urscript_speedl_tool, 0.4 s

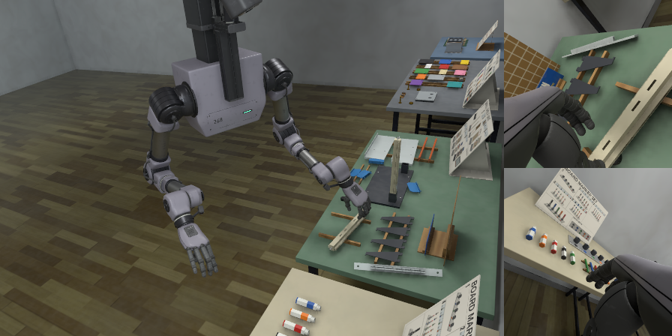R -248 870 950, 4 96 -28, 59 -25 -77, 96, tips 15 -12 123, 26 105 124, 5 106 125, -16 106 122, -40 102 103. L 333 1021 1359, 7 96 27, -63 -17 76, 42, tips 15 -18 124, 23 -75 126, 5 -75 125, -13 -76 122, -34 -76 109. Base. Camera 1095, -5 49 87, 99 10 0

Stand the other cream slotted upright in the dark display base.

speedl(in_tool([0.000, 0.000, 0.000, 0.00, 0.00, 0.00]), a=5) # right
rq_move(0) # right
set_thumb([0.000, 0.000, 0.000]) # right
set_index([0.000, 0.000, 0.000]) # right
set_middle([0.000, 0.000, 0.000]) # right
set_ring([0.000, 0.000, 0.000]) # right
set_little([0.000, 0.000, 0.000]) # right
speedl(in_tool([0.045, -0.009, 0.011, 0.30, 0.44, -0.35]), a=5) # left
rq_move(143) # left
set_thumb([0.000, 0.000, 0.000]) # left
set_index([0.000, 0.000, 0.000]) # left
set_middle([0.000, 0.000, 0.000]) # left
set_ring([0.000, 0.000, 0.000]) # left
set_little([0.000, 0.000, 0.000]) # left
set_base([0.000, 0.000, 0.000])
